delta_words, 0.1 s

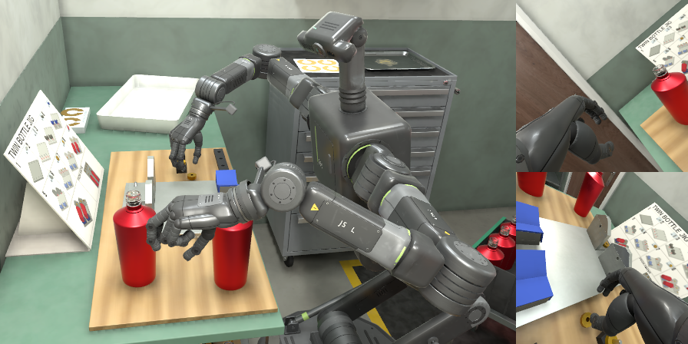R -172 683 1351, -1 100 0, -64 -1 -77, 40, tips 15 19 124, 23 74 125, 6 74 125, -10 41 66, -21 39 59. L -118 523 717, -42 91 0, 91 42 2, 40, tips 15 -19 124, 24 -75 126, 7 -74 125, -10 -40 66, -21 -39 59. Base. Camera 762, 2 46 89, 100 -5 0

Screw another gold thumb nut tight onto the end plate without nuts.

R right 6 down 19 away 20 cw 1 open 1t500500500m500500500r500500499l500500499 L away 1 tipaway 0t500500500i500500499m500500500r500500499l501500500 B500500500
